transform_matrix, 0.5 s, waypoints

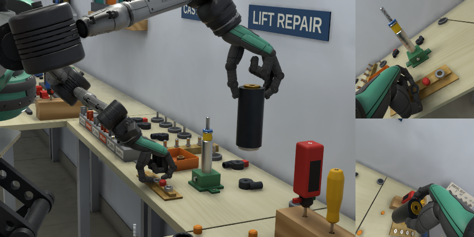R 609 -180 325, 1 -1 -100, 99 17 1, 44, tips 16 17 124, 23 76 126, 6 77 125, -10 43 56, -22 41 51. L 422 163 9, 9 -7 -99, -91 -41 -5, 12, tips 17 -27 106, 18 -64 107, 6 -44 71, -10 -40 63, -21 -39 58. Camera 444 -1297 535, 2 97 -23, 100 -1 2
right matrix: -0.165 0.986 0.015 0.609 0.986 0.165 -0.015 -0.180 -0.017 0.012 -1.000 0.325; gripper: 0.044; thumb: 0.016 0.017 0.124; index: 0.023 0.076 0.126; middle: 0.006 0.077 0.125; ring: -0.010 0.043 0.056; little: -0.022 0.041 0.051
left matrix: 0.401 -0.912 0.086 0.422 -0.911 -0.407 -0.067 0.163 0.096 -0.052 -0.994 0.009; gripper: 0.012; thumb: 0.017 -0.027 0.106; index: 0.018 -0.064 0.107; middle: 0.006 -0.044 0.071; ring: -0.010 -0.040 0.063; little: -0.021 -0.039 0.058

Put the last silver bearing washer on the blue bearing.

right matrix: -0.165 0.986 0.015 0.608 0.986 0.165 -0.015 -0.180 -0.017 0.013 -1.000 0.327; gripper: 0.029; thumb: 0.017 0.042 0.118; index: 0.022 0.065 0.124; middle: 0.006 0.063 0.120; ring: -0.010 0.044 0.056; little: -0.021 0.041 0.052
left matrix: 0.401 -0.912 0.086 0.422 -0.911 -0.407 -0.066 0.163 0.096 -0.052 -0.994 0.043; gripper: 0.000; thumb: 0.018 -0.031 0.105; index: 0.019 -0.058 0.105; middle: 0.006 -0.044 0.066; ring: -0.010 -0.040 0.059; little: -0.021 -0.039 0.054
